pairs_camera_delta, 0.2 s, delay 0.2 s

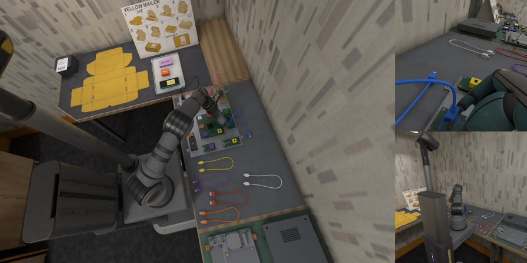R 170 -47 946, 67 22 71, 19 87 -45, 6, tips 15 25 104, 13 51 106, 5 37 53. Base. Camera 903, -12 -39 -91

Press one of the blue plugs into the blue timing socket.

position x=+4 y=+3 z=+7 rotation rx=-0.2 ry=-0.5 rz=+0.1 grip=-6 thumb thumb_x=+1 thumb_y=+32 thumb_z=-16 index index_x=+7 index_y=-34 index_z=-20 middle middle_x=+0 middle_y=+0 middle_z=+0
